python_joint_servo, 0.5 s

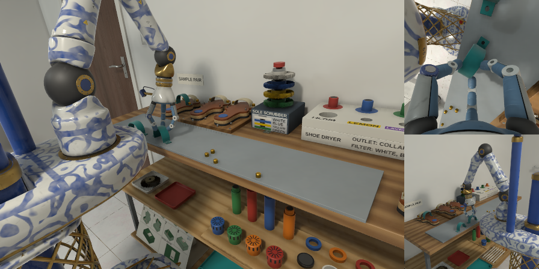R joints -16 23 -11 131 12 40 6, 341 46 58, -23 4 -97, 95 -19 -23, 36, tips 0 -28 146, 21 13 145, -21 13 145. Torso joints 541. Base. Camera -159 -640 370, 66 64 -40, 66 -74 -10
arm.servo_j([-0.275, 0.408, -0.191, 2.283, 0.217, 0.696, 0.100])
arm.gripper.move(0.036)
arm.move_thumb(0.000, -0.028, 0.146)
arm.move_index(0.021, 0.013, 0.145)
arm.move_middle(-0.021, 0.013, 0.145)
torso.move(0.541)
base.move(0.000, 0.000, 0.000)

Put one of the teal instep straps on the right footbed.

arm.servo_j([-0.255, 0.401, -0.208, 2.185, 0.186, 0.801, 0.087])
arm.gripper.move(0.020)
arm.move_thumb(0.000, -0.024, 0.145)
arm.move_index(0.017, 0.010, 0.144)
arm.move_middle(-0.017, 0.010, 0.144)
